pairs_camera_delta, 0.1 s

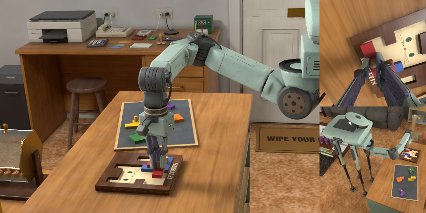R -1 156 1492, 6 93 36, -84 -15 52, 11. Base. Camera 757, -6 -93 -36

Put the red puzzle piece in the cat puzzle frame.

position x=+2 y=+13 z=+6 rotation rx=-0.1 ry=+0.1 rz=+0.2 grip=-11 | base forward=+0 left=+0 turn_left=+0.0
